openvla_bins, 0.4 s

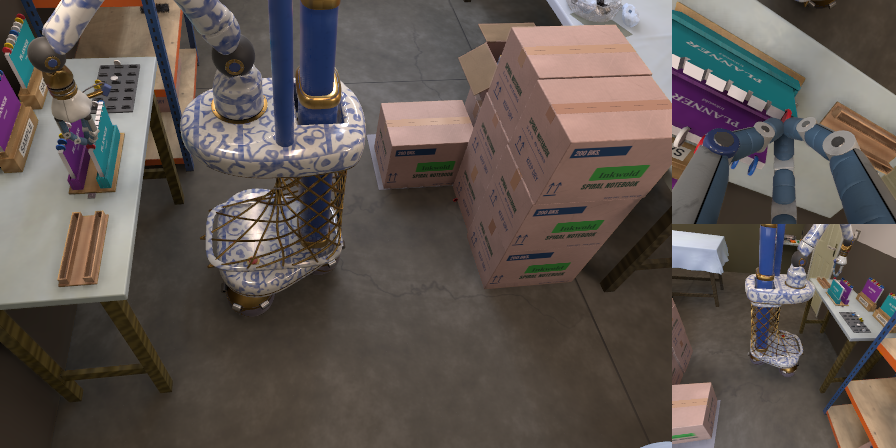R -639 -220 1326, -5 59 81, 13 81 -58, 0, tips 0 -9 147, 7 4 148, -7 4 148. Base. Camera 1915, 6 -59 -80

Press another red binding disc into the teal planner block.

128 132 134 128 128 128 0 128 130 126 125 126 126 131 126 126 128 128 128
